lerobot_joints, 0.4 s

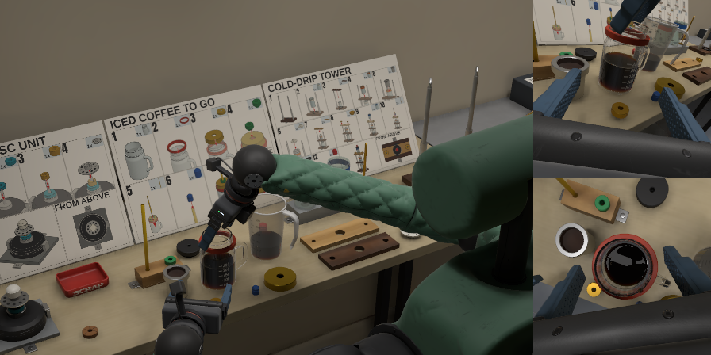R joints 63 25 -61 101 -127 88 31, 848 17 935, 39 22 -90, 52 -85 2, 92. L joints 13 34 -27 121 -146 27 5, 744 104 884, 77 -63 -8, -63 -77 0, 90. Torso joints 633. Base. Camera -573 736 1979, 75 -44 -50, -51 -86 1
{"right_j1.pos": 63.1, "right_j2.pos": 25.4, "right_j3.pos": -60.6, "right_j4.pos": 100.6, "right_j5.pos": -127.3, "right_j6.pos": 87.6, "right_j7.pos": 30.9, "right_grip.pos": 83, "left_j1.pos": 13.2, "left_j2.pos": 34.1, "left_j3.pos": -27.4, "left_j4.pos": 121.3, "left_j5.pos": -145.9, "left_j6.pos": 26.7, "left_j7.pos": 4.7, "left_grip.pos": 82, "t1.pos": 632.8, "forward.pos": 0.0, "left.pos": 0.0, "turn_left.pos": 0.0}

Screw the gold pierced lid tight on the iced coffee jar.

{"right_j1.pos": 66.3, "right_j2.pos": 26.9, "right_j3.pos": -61.3, "right_j4.pos": 100.3, "right_j5.pos": -119.6, "right_j6.pos": 88.2, "right_j7.pos": 14.5, "right_grip.pos": 83, "left_j1.pos": 13.2, "left_j2.pos": 34.1, "left_j3.pos": -27.4, "left_j4.pos": 121.3, "left_j5.pos": -145.9, "left_j6.pos": 26.7, "left_j7.pos": 4.7, "left_grip.pos": 82, "t1.pos": 632.8, "forward.pos": 0.0, "left.pos": 0.0, "turn_left.pos": 0.0}
